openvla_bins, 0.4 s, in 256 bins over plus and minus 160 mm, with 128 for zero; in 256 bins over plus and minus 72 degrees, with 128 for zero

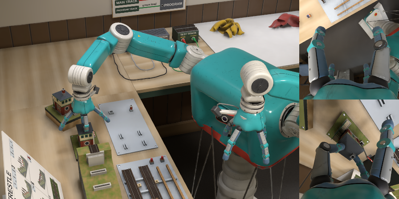R -239 96 1679, -1 83 56, 30 53 -79, 33, tips 0 -23 120, 88 0 115, 0 23 120, -87 0 116. L 258 125 1232, -1 83 56, -60 -45 66, 126, tips 0 73 123, 73 0 123, 0 -73 123, -73 0 123. Base. Camera 1919, 1 -83 -56

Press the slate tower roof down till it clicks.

128 115 119 128 128 128 104 128 112 133 133 128 123 128 149 135 122 128 124 128 128 128 128 128 128 255 128 128 128 128 128 128 128 128 128 128 128 128 128 128 128
